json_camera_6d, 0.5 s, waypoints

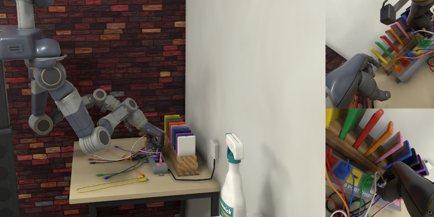R -25 189 1931, 8 98 16, 100 -8 4, 0, tips 15 39 123, 16 55 125, 7 45 63, -11 43 56, -22 41 51. L -118 84 2122, 43 86 28, -90 39 21, 50, tips 15 -2 124, 15 -91 125, 6 -44 74, -10 -41 66, -21 -39 60. Base. Camera 739, -1 -97 -26
{"right": {"position": [-0.025, 0.189, 1.931], "rotation": [-0.052, -0.154, 0.987, 0.996, -0.085, 0.039], "gripper": 0.000, "thumb": [0.015, 0.039, 0.123], "index": [0.016, 0.055, 0.125], "middle": [0.007, 0.045, 0.063], "ring": [-0.011, 0.043, 0.056], "little": [-0.022, 0.041, 0.051]}, "left": {"position": [-0.118, 0.084, 2.122], "rotation": [-0.069, 0.345, -0.936, -0.898, 0.387, 0.209], "gripper": 0.050, "thumb": [0.015, -0.002, 0.124], "index": [0.015, -0.091, 0.125], "middle": [0.006, -0.044, 0.074], "ring": [-0.010, -0.041, 0.066], "little": [-0.021, -0.039, 0.060]}, "base": [0.000, 0.000, 0.000]}

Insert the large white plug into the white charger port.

{"right": {"position": [-0.027, 0.202, 1.931], "rotation": [-0.047, -0.190, 0.981, 0.997, -0.063, 0.036], "gripper": 0.000, "thumb": [0.019, 0.066, 0.110], "index": [0.022, 0.026, 0.110], "middle": [0.007, 0.045, 0.062], "ring": [-0.011, 0.043, 0.056], "little": [-0.021, 0.041, 0.051]}, "left": {"position": [-0.117, 0.084, 2.122], "rotation": [-0.069, 0.345, -0.936, -0.899, 0.386, 0.209], "gripper": 0.050, "thumb": [0.015, -0.002, 0.124], "index": [0.015, -0.091, 0.125], "middle": [0.006, -0.044, 0.074], "ring": [-0.010, -0.041, 0.066], "little": [-0.021, -0.039, 0.060]}, "base": [0.000, 0.000, 0.000]}
